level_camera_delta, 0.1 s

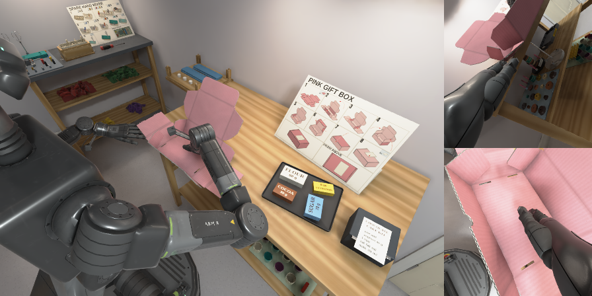R -139 682 564, -33 90 -28, 5 32 95, 30, tips 55 104 74, 26 143 97, 4 154 102, -18 145 97, -40 122 85. L -431 749 769, 42 86 29, -91 41 10, 29, tips 56 -104 74, 26 -143 97, 4 -152 103, -18 -145 98, -40 -123 85. Base. Camera 1530, 0 72 70, 100 0 0

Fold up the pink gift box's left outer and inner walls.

R498518488484500504485t500500500m493475520r498491509l500500500 L514472510491507498501t500500500i501499499m500499499r500500500l500501500
